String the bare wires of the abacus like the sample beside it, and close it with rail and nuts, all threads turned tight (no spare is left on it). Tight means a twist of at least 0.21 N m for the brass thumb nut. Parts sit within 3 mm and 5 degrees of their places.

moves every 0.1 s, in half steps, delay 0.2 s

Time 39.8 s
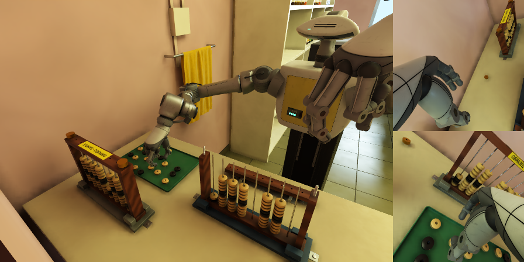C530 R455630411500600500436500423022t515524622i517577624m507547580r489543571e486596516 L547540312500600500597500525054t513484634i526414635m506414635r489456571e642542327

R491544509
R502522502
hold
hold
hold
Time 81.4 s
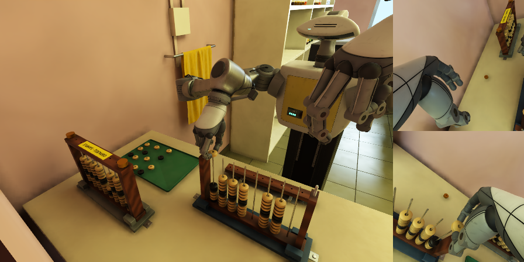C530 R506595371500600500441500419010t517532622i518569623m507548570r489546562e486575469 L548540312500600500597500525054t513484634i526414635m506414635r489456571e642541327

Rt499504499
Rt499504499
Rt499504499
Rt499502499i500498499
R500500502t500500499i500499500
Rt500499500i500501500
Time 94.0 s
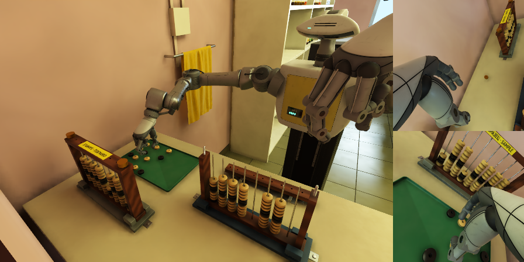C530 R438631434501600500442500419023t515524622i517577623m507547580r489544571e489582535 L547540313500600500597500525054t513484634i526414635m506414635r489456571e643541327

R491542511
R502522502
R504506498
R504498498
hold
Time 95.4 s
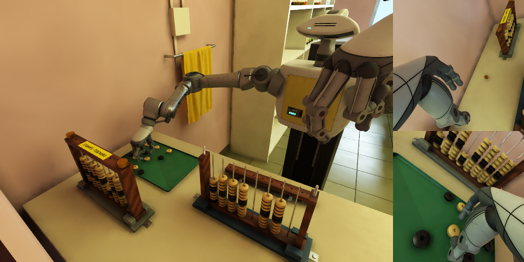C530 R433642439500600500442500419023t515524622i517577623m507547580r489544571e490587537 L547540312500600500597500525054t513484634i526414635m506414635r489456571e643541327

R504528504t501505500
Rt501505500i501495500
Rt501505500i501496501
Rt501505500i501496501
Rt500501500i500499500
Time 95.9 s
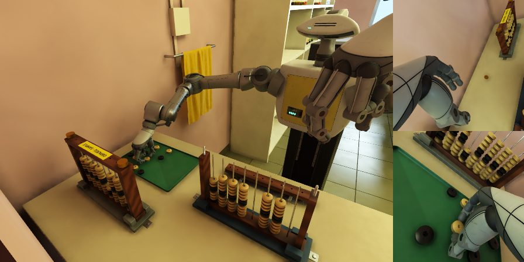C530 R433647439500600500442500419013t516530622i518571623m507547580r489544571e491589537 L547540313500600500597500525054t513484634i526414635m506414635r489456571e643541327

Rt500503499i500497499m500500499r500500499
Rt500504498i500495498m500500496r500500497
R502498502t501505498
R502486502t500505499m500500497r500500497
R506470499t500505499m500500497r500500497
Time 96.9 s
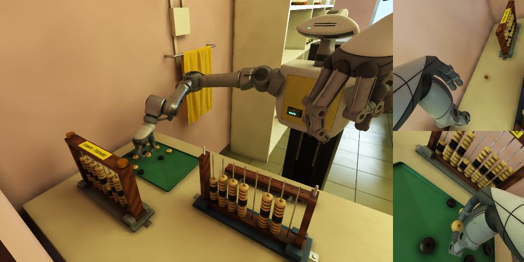C530 R438637435500600500442500419010t517532622i518570623m507548572r489544565e490585537 L547540313500600500597500525054t513484634i526414635m506414635r489456571e643541327

R574434434e483490454
R574434434
R574434434
R574436434
R574436434
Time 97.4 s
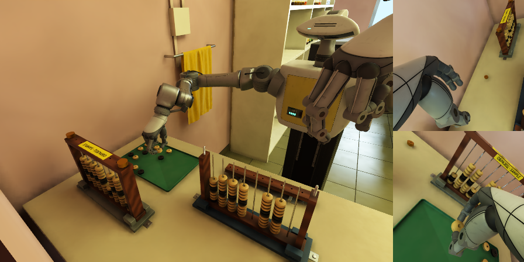C530 R458619416500600500442500419011t517532622i518570623m507549570r489545562e486582525 L547540312500600500597500525054t513484634i526414635m506414635r489456571e642541327

R574436434
R574434434
R573434436
R573434436
R574436434
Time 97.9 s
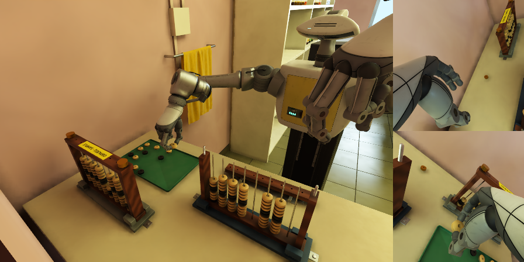C530 R474604401500600500442500419011t517532622i518570623m507549570r489545562e483579510 L547540312500600500597500525054t513484634i526414635m506414635r489456571e643541327

R576438434
R576440434e508466406
R573444436e514462407
R565454443
R553468454
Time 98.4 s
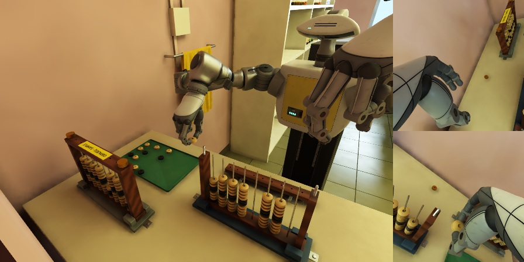C530 R493588384500600500442500419011t517532622i518570623m507549570r489545562e483572487 L547540312500600500597500525054t513484634i526414635m506414635r489456571e643541327

R542484464
R533498471
R524514481
R520522486
R511518493
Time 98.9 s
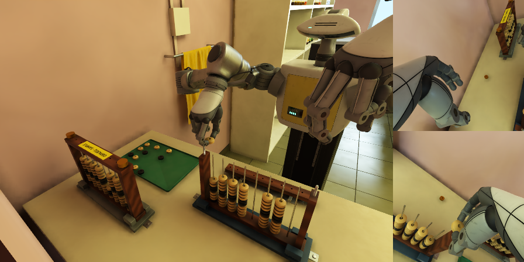C530 R505584373500600500442500419011t517532622i518570623m507549570r489545562e486567471 L548540312500600500597500525054t513484634i526414635m506414635r489456571e643541327

hold
hold
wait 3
R500500504
hold
hold
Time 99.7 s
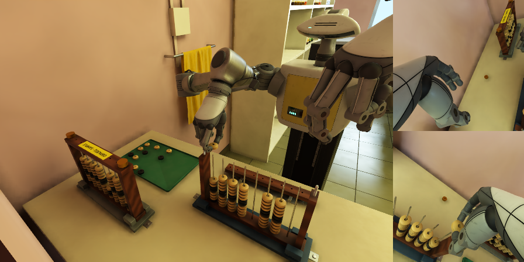C530 R506587371500600500442500419011t517532622i518570623m507549570r489545562e487569468 L548540312500600500597500525054t513484634i526414635m506414635r489456571e643541327

hold
R502514504
R502530504
R500536504
R500530502
R502526502
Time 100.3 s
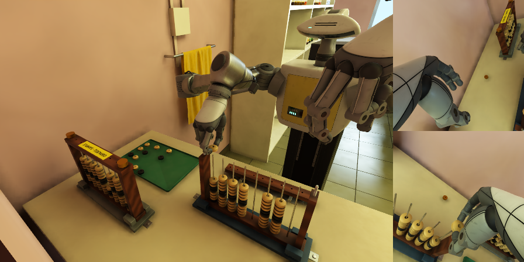C530 R506590372500600500442500419011t517532622i518570623m507549570r489545562e487571469 L548540312500600500597500525054t513484634i526414635m506414635r489456571e643541327

R502522502
R502512502
Rt500504499
Rt500504499
Rt500504499
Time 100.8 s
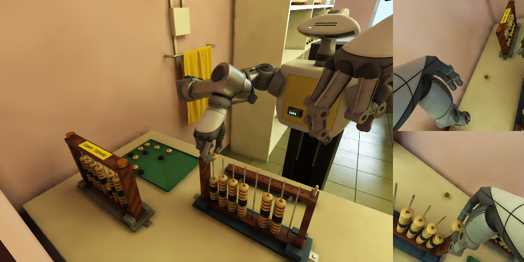C530 R506597372500600500442500419011t517532622i518570623m507549570r489545562e486575470 L548540312500600500597500525054t513484634i526414635m506414635r489456571e643541327

Rt500503499i501496499
R500500502t500501500i500499500
Rt500499500i500501500
R502502502
Rt500499500i500501500
R502500502t500499500i500501500
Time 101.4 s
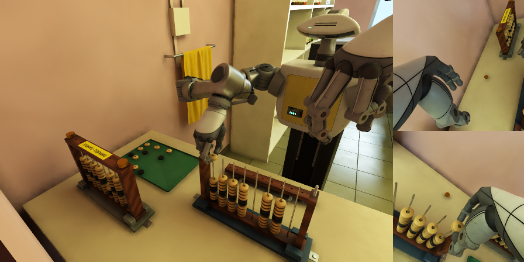C530 R506597372500600500442500419013t516531622i518571623m507549570r489545562e486575470 L548540312500600500597500525054t513484634i526414635m506414635r489456571e643541327

R500496502t499497500i499503500
R500478504t499494500i499506500m500499503r500499503
R495460508500498500500i499504500m500499506r500499505
R473462525500490500500i500503500m500499507r500499506
R447480544500480500500m499500506r500499505
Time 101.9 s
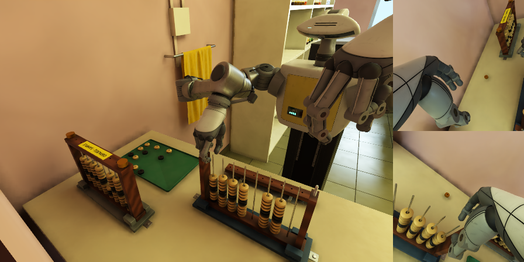C530 R506595372500600500442500419019t516527622i517576623m507548572r489545564e486575470 L547540312500600500597500525054t513484634i526414635m506414635r489456571e643541327

R427506560500474500500t500499500r500499504e480506590
R420526568500470500500m500500502
R424536572498470500500m500500502
R431540575498468500500
R439542580500468500500
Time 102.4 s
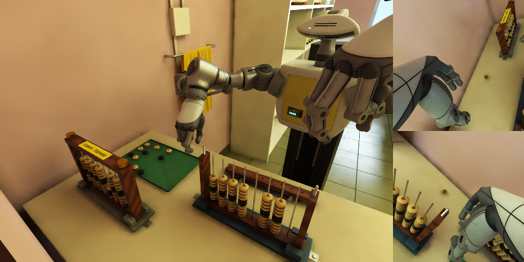C530 R490595384500600500459500409022t515524622i517577623m507547579r489543571e483574487 L547540312500600500597500525054t513484634i526414635m506414635r489456571e643541327

R444544584500468500500
R450546587500470500500
R456548588500470500500
R460550588502470500500
R464550589502470500500
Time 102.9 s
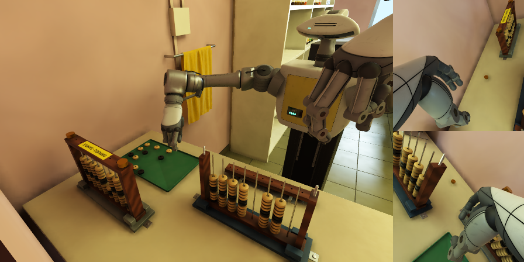C530 R475607405500600499486499401022t515524622i517577623m506547580r489543571e483579513 L547540312500600500597500525054t513484634i526414635m506414635r489456571e643541327

R466552591500470500500
R468552591500468500500
R470552591502468500500
R470552589502470500500
R470552589502470500500
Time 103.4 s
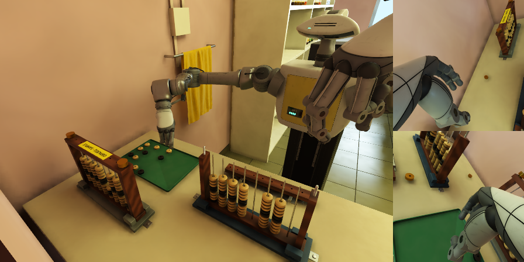C530 R465622431500600499517499401022t515524622i517577623m506547580r489543571e490579537 L547540313500600500597500525054t513484634i526414635m506414635r489456571e643541327

R470552589502470500500
R473556578500474500500
R481558560502478500500
R490554535e500520498
R498542514502496500500e498516496
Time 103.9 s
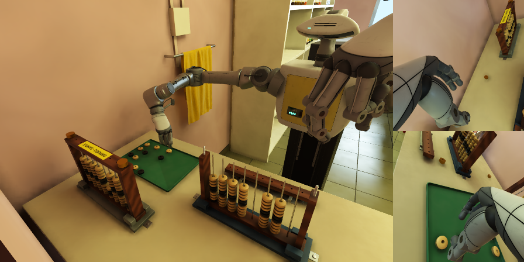C530 R458635450500600499538499407022t515524622i517577623m506547580r489543571e493581545 L547540313500600500597500525054t513484634i526414635m506414635r489456571e643541327

R502522500e495512489
hold
hold
hold
hold
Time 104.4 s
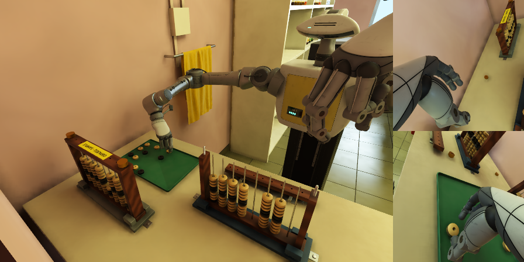C530 R457642453500600500541500409022t515524622i517577623m506547580r489543571e494584545 L547540313500600500597500525054t513484634i526414635m506414635r489456571e643541327

hold
hold
R504496498
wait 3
R504516502t501503500i500497500
R506532505t501505500i500495500
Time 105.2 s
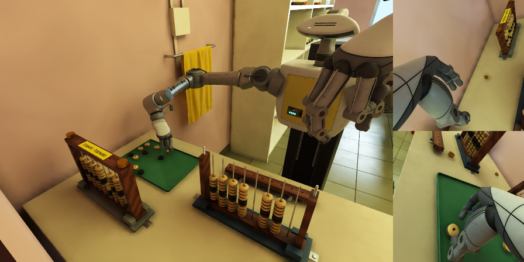C530 R457642452500600500541500409022t515524622i517577623m506547580r489543571e494584545 L547540313500600500597500525054t513484634i526414635m506414635r489456571e643541327

R506528505
Rt501505500i501495500
Rt501505500
Ri501496500
Rt500501500i499500500
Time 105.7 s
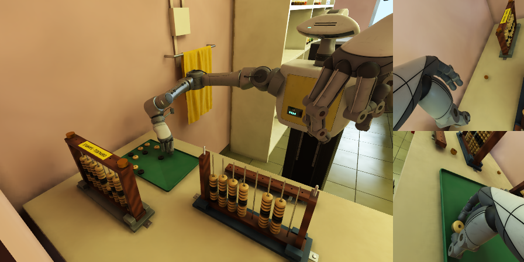C530 R458647453500600500541500409014t516530622i518572623m506547580r489543571e494586545 L547540313500600500597500525054t513484634i526414635m506414635r489456571e643541327

Rt500502499i500497499m500500498r500501499
Rt500504499i500495499m500500496r500500497
Rt500504499r500500497
R502486500t500504499m500500497r500500497
R504470498t500504499m500500497r500500497
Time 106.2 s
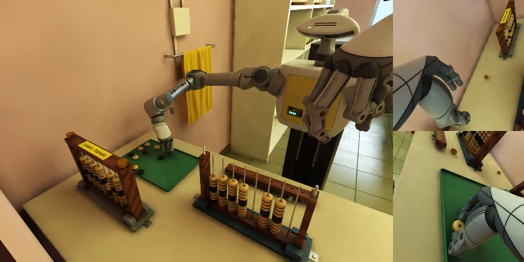C530 R458647453500600500541500409011t517532622i518571623m507547577r489543569e494586545 L547540312500600500597500525054t513484634i526414635m506414635r489456571e643541327

R512448483500506500500t500504499m500500497r500500497
R524434462500514500500t500503499i500498499m500500497r500501497
R537426442500522500500
R546426429500526500500r500501500
R549426423500528500500t500502500
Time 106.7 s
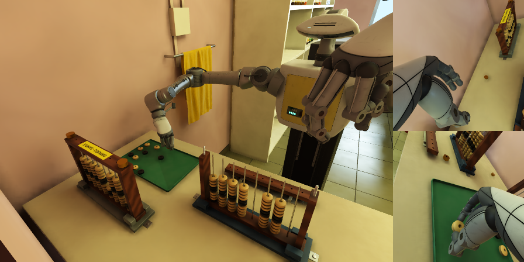C530 R461636448500600500535500406011t517532622i518571623m507547573r489544564e494582545 L547540313500600500597500525054t513484634i526414635m506414635r489456571e643541327

R549428423500528500500
R549428423498530500500t500503500i501496499m500500501
R551426421498530500500t500504499
R551426421498530500500t500504499i501495499m500500499r500500499e476492441
R551428423498530500500t500505499r500501498e475490431
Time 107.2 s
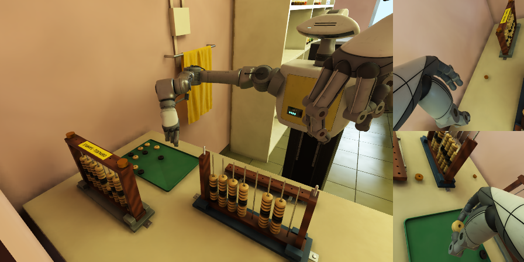C530 R472618428500600501510501401011t517532622i518571623m507547573r489545565e490578538 L547540312501600500597500525054t513484634i526414635m506414635r489456571e643541327

R549428423498530500500t500505499m500501497
R549428421500528500500
R549430421500528500500t500505499r500500499
R551432421500530502500
R553434419498530502500
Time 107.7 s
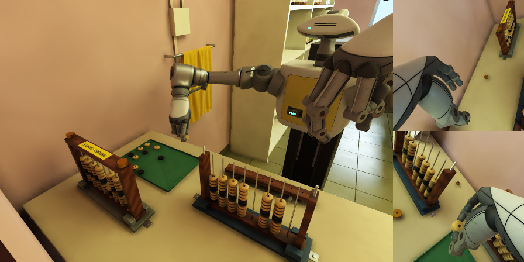C530 R484600408500600501484501401011t517532622i518570624m507548570r489546563e484575520 L547540312500600500597500525054t513484634i526414635m506414635r489456571e643541327

R553438417498530500500
R551448419500528500500
R546460427500526500500
R539476442500520502500
R529488457498514502500
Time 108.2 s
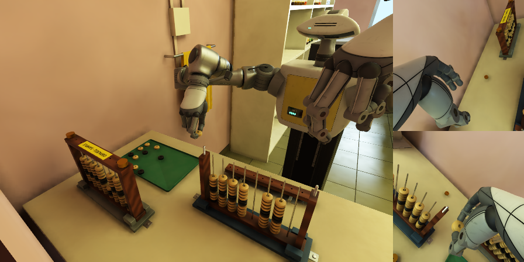C530 R497585387500600501459501409011t517532622i518571624m507548570r489546562e482569492 L547540312500600500597500525054t513484634i526414635m506414635r489456571e643541327

R529498459498514500500t500504499
R529506455498516500500t500503499i500497499m500499501r500500501
R527516459500516500500t500503499m500499502r500500502
R519522472500514502500t500503499r500499502
R509516489t500503499m500500502r500499502
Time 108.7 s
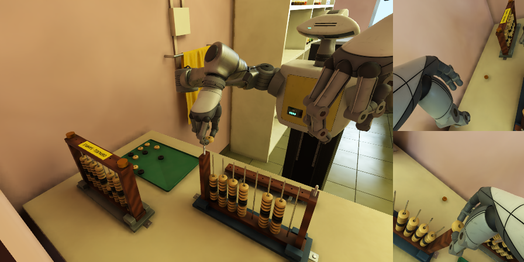C530 R505584374500600500446500416011t517532622i518571624m507548571r489545562e486566474 L547540312500600500597500525054t513484634i526414635m506414635r489456571e643541327

R504506498
hold
hold
hold
R500498502500502500500
R500500504492502499500
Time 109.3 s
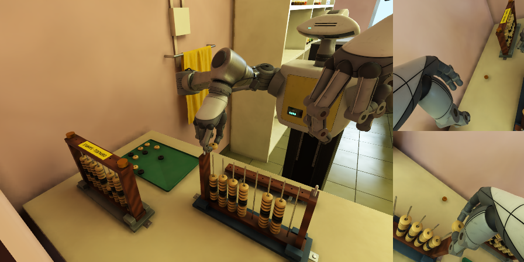C530 R506587371500600500442500418011t517532622i518571624m507548573r489544565e487567469 L548540312500600500597500525054t513484634i526414635m506414635r489456571e643541327

R499504506480500498500
R499510508478500498500
R499514506
R500516504496500500500e497512510
R502514500
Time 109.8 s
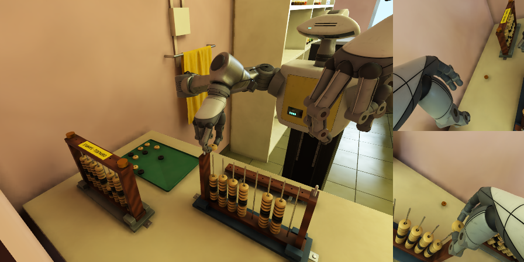C530 R506589371501599489441491419011t517532622i518571624m507548573r489544565e485573474 L547540312500600500597500525054t513484634i526414635m506414635r489456571e643541327

R502512502t500503500
R502512502
R502512502t500503499
R502512502t500503499
R502512502
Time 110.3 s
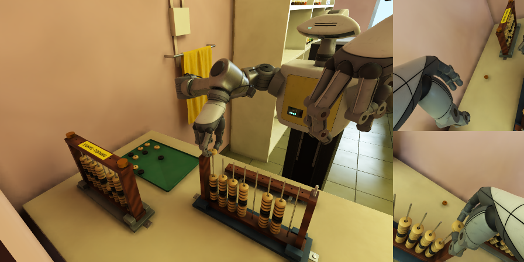C530 R506592371501599489442491419011t517532623i518571624m507548573r489544565e485574475 L548540312500600500597500525054t513484634i526414635m506414635r489456571e643541327

R502512502
R502512502
R500514502t499503499
R500510502t499503499
Rt499503499
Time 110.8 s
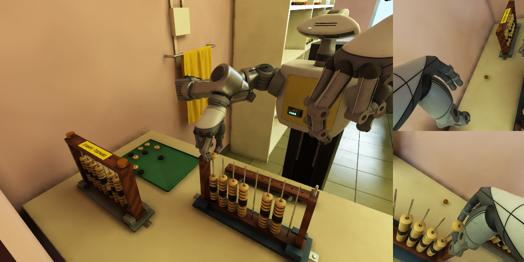C530 R506596371501599488442491419011t517532622i518571624m507548573r489544565e485576475 L548540312500600500597500525054t513484634i526414635m506414635r489456571e643541327

R502500502t499503499
Rt499503499
Rt499503499i501496498
Rt499502500i500498499
Rt500500501i500500501
R502502502t500499500i500501500
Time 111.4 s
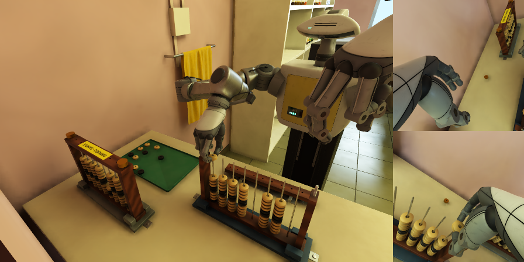C530 R506597371501599489442491419011t517532622i518571624m507548573r489545565e485577475 L548540312500600500597500525054t513484634i526414635m506414635r489456571e643541327

Ri500501500
R502504502t500499499i500501499
Rt500499500i500502500
R502492502500500500500t499495500i499505500
R500470502t499494500i499505500m500500504r500500503
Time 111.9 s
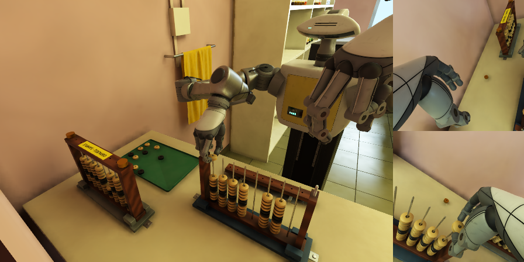C530 R506597371501599489442491419014t516530622i518572623m507548573r489545564e485577475 L548540312500600500597500525054t513484634i526414635m506414635r489456571e643541327

R484462514500498500500m500500505r500499505
R460476538500496500500m500500505r500499505
R435502557502492500500m500500503
R422524566502492500500m500500502r500500502
R420536566502492500500e490512589
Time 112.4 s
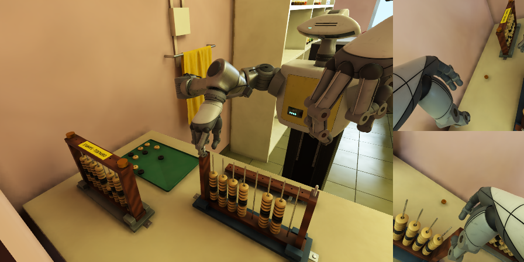C530 R503592374501599489443491418022t515524622i517577624m507547578r489544569e484574479 L548540312500600500597500525054t513484634i526414635m506414635r489456571e643541327

R420542566502490500500m500500501r500500501
R420540566504490500500
R422540568504492502500
R422540568504492502500
R420542566502492500500
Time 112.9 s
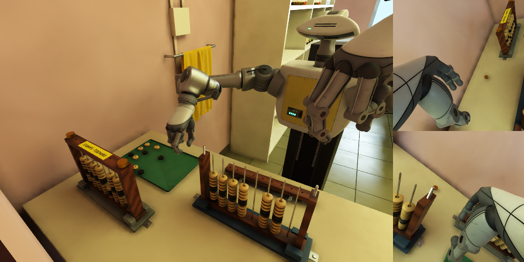C530 R482601391501600492450493414022t515524622i517577624m507547580r489544571e482577502 L547540312500600500597500526054t513484634i526414635m506414635r489456571e643541327

R420540566502490500500
R422540566502490500500
R422540566504492502500
R422540566504492502500
R422540566504492500500
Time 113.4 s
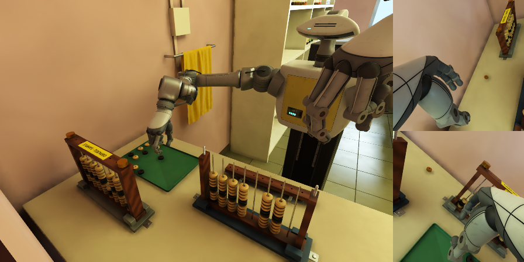C530 R461612408501600494458495410022t515524622i517578624m507547580r489544571e484579520 L547540312500600500597500525054t513484634i526414635m506414635r489456571e643541327

R422540566502492500500e507500525
R422540566504492502500e506498519
R423540564504490502500
R423540564504490500500
R422540566502492502500
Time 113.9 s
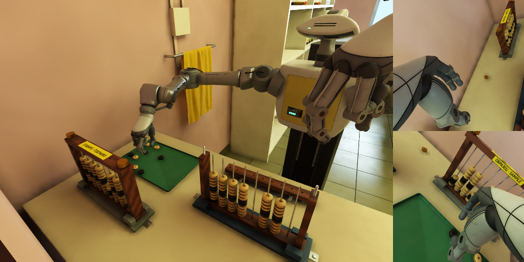C530 R441623425501600497464497407022t515524622i517578624m507547580r489544571e487579529 L547540312500600500597500525054t513484634i526414635m506414635r489456571e643541327

R429544561504492502500
R440550552504492502500
R460550534
R482546518
R497532506
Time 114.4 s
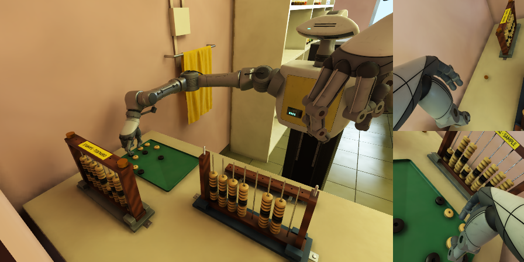C530 R420636441501600500473500404023t515524622i517578624m507547580r489544571e487584528 L547540313500600500597500525054t513484634i526414635m506414635r489456571e643541327

hold
hold
R504496498
hold
hold
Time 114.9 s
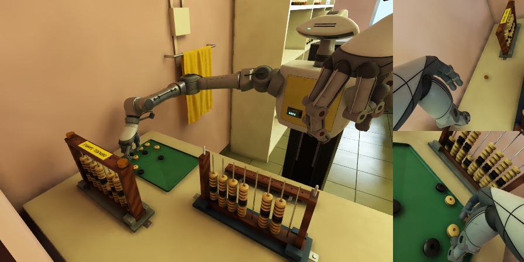C530 R418642443500600500473500404023t515524622i517578624m507547580r489544571e487587528 L547540313500600500597500525054t513484634i526414635m506414635r489456571e643541327

R502516502t500502500i500498500
R502532504t501505500i501495500
R504528504
R504510500t501505500i501495500
Rt501505500i500496500
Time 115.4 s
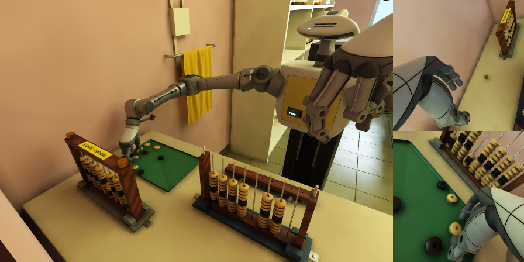C530 R418646443500600500473500404020t516526622i517576624m507547580r489544571e487588528 L547540312500600500597500525054t513484634i526414635m506414635r489456571e643541327

Ri500496500
Rt501505500i500496501
Rt500501500i500499500
Rt500504499i501496499m500500497r500500497
R502500502t500504498
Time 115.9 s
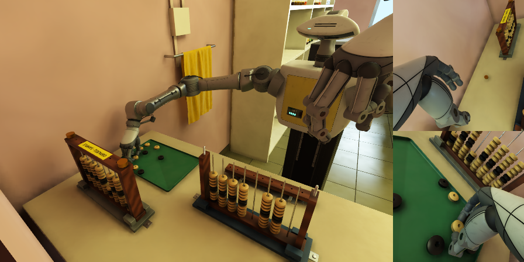C530 R419647443500600499473499404011t517532622i518571624m507547580r489544571e487589528 L547540312500600500597500525054t513484634i526414635m506414635r489456571e642541327

R504488502t500505499i500495499m500500496r500500497
R506470499t500505499i500495499m500500497r500500497
R522450484t500505499m500500497r500500497
R542438468500502500500t500505499m500500497r500500497
R561436454500506500500t500505499m500500497r500501497e499466506
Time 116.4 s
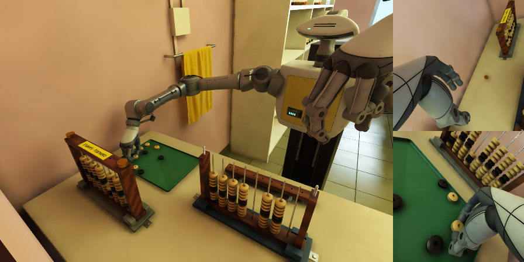C530 R419645443500600500473500404010t517532622i518570623m507547576r489544568e487588528 L547540312501600500597500525054t513484634i526414635m506414635r489456571e642541327

R575438444500508500500
R581440439500508500500m500500497r500501498
R583442437500506498500
R581442437500506500500
R581442437500506500500t500504498m500501499r500501499
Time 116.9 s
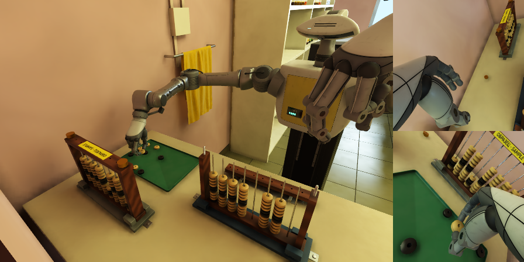C530 R436628430500600500467500405010t517533622i518570623m507547571r489545563e487579530 L547540312500600500597500525054t513484634i526414635m506414635r489456571e643541327

R581442439500506500500
R581442439498506498500
R581442439498508498500
R581442437500508500500
R581442437500506500500
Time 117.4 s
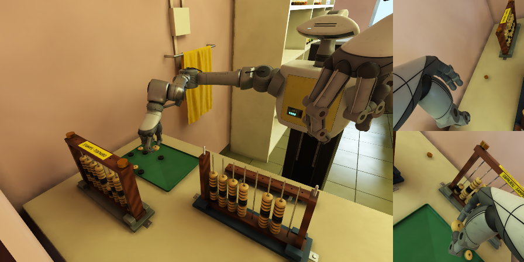C530 R456614413500600500462500408011t517532622i518570623m507548569r489546562e485577521 L547540312500600500597500525054t513484634i526414635m506414635r489456571e643541327

R581442437500506500500e490482428
R581442439500506500500
R581440439500506500500t500504500i501495498
R581444439500506498500
R581444437500506498500
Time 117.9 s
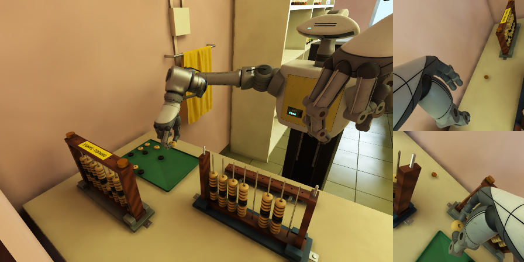C530 R474601399500600500456500410011t517532622i518570623m507548569r489546562e482573508 L547540312500600500597500525054t513484634i526414635m506414635r489456571e643541327

R583446437500506500500
R583450437500508500500t500505499
R577458444500506500500
R566468451498506500500
R550480463
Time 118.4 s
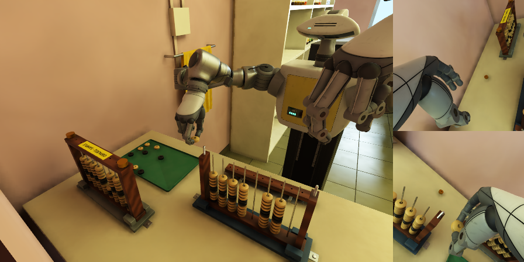C530 R497586381500600501450501413011t517532622i518570623m507548569r489546562e484566481 L547540312500600500597500525054t513484634i526414635m506414635r489456571e643541327

R540492470500502500500
R544500467500504500500e516492449
R559504456e521494438
R574506446500506502500e531494419
R585510437500506500500e538496412
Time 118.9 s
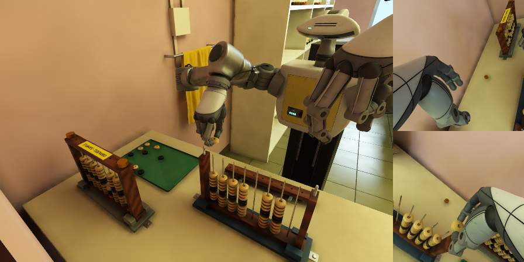C530 R508583371500600500448500415011t517532623i518570623m507548569r489546562e487563470 L547540312500600500597500525054t513484634i526414635m506414635r489456571e643541327

R586510435498506500500
R579510440498506500500
R561508454
R543506471498504500500
R521502488
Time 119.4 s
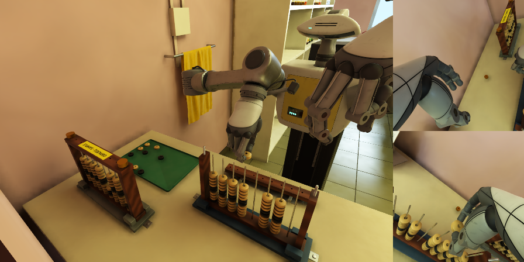C530 R530586354500600500443500418011t517532623i518570623m507548569r489546562e498562446 L548540312500600500597500525054t513484634i526414635m506414635r489456571e643541327

hold
R500498504
R500498502500500500500
hold
hold
